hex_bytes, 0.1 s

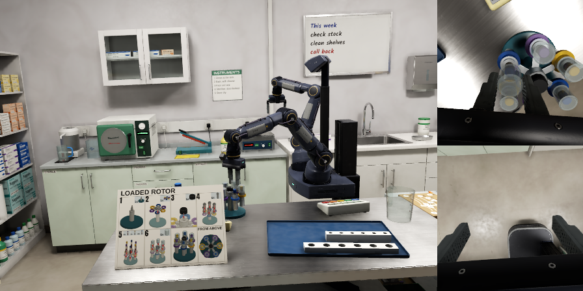R 411 267 2613, -1 96 28, 100 0 7, 110. L 54 507 1666, 0 100 0, -74 0 67, 31. Base. Camera 690, -1 19 98, 100 4 0

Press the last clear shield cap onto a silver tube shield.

8008008008008008000008007F9800800800800FFF800800800
